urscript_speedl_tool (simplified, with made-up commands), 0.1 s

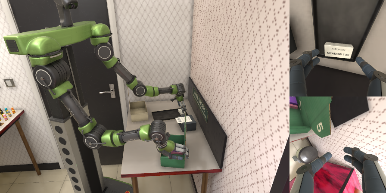R 152 733 748, 77 64 5, 63 -73 -27, 30, tips 0 -24 145, 12 23 146, -12 23 146. L 273 877 1479, 20 98 3, -21 2 98, 91, tips 0 55 145, 12 -54 147, -12 -53 146. Base. Camera 1797, -3 45 89, 100 6 0

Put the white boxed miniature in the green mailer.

right: speedl(in_tool([0.000, 0.000, 0.000, 0.00, 0.00, 0.00]), a=5)
right: rq_move(195)
right: set_thumb([0.000, 0.000, 0.000])
right: set_index([0.000, 0.000, 0.000])
right: set_middle([0.000, 0.000, 0.000])
left: speedl(in_tool([0.009, 0.001, 0.040, 0.00, 0.00, 0.00]), a=5)
left: rq_move(69)
left: set_thumb([0.000, 0.000, 0.000])
left: set_index([0.000, 0.000, 0.000])
left: set_middle([0.000, 0.000, 0.000])
set_base([0.000, 0.000, 0.00])
